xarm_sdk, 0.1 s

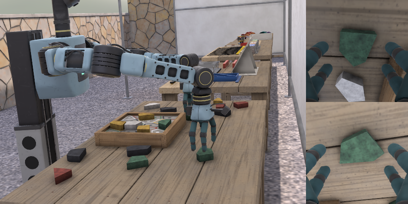R 573 -328 54, 0 0 -100, -40 -92 0, 84, tips 19 -50 131, 19 50 131, -19 50 131, -19 -50 131. L 564 166 53, 0 0 -100, -23 -97 0, 77, tips 19 46 131, 19 -47 131, -19 -46 131, -19 47 131. Base. Camera 476 -1552 464, -5 98 -21, 100 4 -7
right.set_servo_cartesian([573.0, -328.2, 54.3, -180.0, 0.0, -23.6])
right.set_gripper_position(642)
right.move_thumb(18.6, -50.2, 130.9)
right.move_index(18.6, 50.4, 131.2)
right.move_middle(-18.6, 50.3, 131.2)
right.move_ring(-18.6, -50.3, 131.5)
left.set_servo_cartesian([564.1, 166.3, 53.3, -179.8, 0.1, -13.4])
left.set_gripper_position(585)
left.move_thumb(18.5, 46.3, 131.4)
left.move_index(18.6, -46.8, 131.1)
left.move_middle(-18.6, -46.0, 130.7)
left.move_ring(-18.6, 46.7, 131.3)
base.move(0.0, 0.0, 0.0)

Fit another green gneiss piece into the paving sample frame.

right.set_servo_cartesian([572.9, -328.4, 54.3, -180.0, -0.1, -23.6])
right.set_gripper_position(646)
right.move_thumb(18.6, -50.4, 130.8)
right.move_index(18.6, 50.1, 131.3)
right.move_middle(-18.6, 50.7, 131.2)
right.move_ring(-18.6, -50.7, 131.4)
left.set_servo_cartesian([564.2, 166.1, 30.7, -179.8, 0.2, -13.9])
left.set_gripper_position(518)
left.move_thumb(18.5, 42.3, 131.4)
left.move_index(18.6, -41.8, 131.1)
left.move_middle(-18.6, -40.0, 130.7)
left.move_ring(-18.6, 42.7, 131.3)
base.move(0.1, 0.0, 0.0)
